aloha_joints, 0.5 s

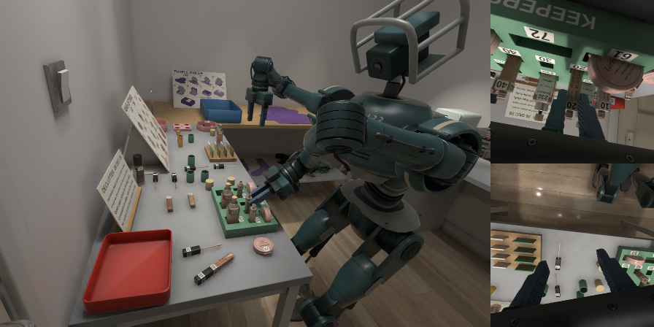R joints 105 81 -78 127 109 -110 30, 309 -329 1030, 0 0 -100, -34 94 0, 68. L joints 105 0 -124 123 41 -88 136, 417 -5 878, 81 0 -59, 0 100 0, 17. Torso joints 336. Base. Camera 669 584 1305, -31 -85 -43, -95 29 11
[1.837, -0.005, -2.167, 2.143, 0.708, -1.542, 2.378, 0.15, 1.832, 1.414, -1.362, 2.223, 1.903, -1.912, 0.527, 0.61, 0.336, 0.000, 0.000, 0.000]

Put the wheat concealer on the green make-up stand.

[1.821, -0.017, -2.187, 2.131, 0.692, -1.539, 2.392, 0.11, 1.830, 1.414, -1.363, 2.223, 1.901, -1.910, 0.527, 0.61, 0.337, 0.000, 0.000, 0.000]
